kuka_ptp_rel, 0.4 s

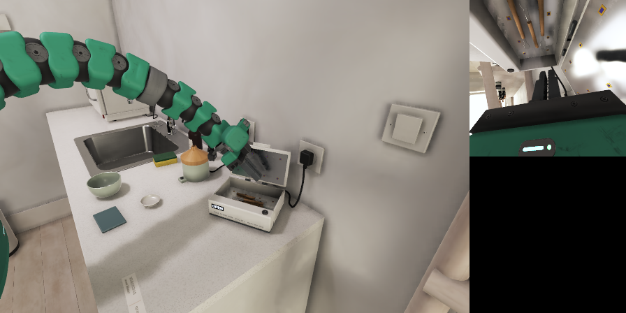R joints 31 18 -24 15 -20 12 82, 767 -180 119, 43 -53 -73, 79 61 3, 4. Torso joints 422. Camera 323 -648 509, 54 71 -45, 79 -61 -1

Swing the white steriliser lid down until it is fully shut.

PTP_REL {A1 -7.98, A2 -1.50, A3 7.49, A4 0.49, A5 2.80, A6 -1.29, A7 -22.09}
GRIP(0.0)
